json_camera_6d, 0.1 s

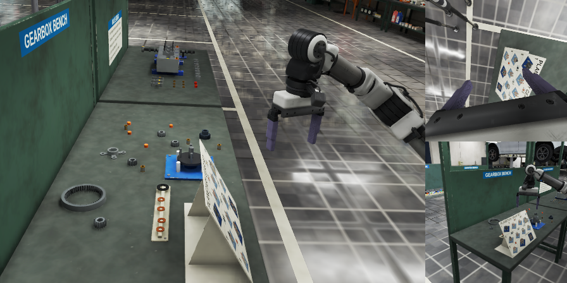R 186 0 979, -7 91 41, -89 13 -44, 110. Base. Camera 786, 7 -91 -41
{"arm": {"position": [0.186, 0.000, 0.979], "rotation": [0.457, 0.393, -0.798, -0.887, 0.129, -0.444], "gripper": 0.110}, "base": [0.000, 0.000, 0.000]}

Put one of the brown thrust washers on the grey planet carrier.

{"arm": {"position": [0.186, 0.000, 0.980], "rotation": [0.457, 0.392, -0.799, -0.887, 0.128, -0.444], "gripper": 0.110}, "base": [0.044, -0.014, 0.056]}
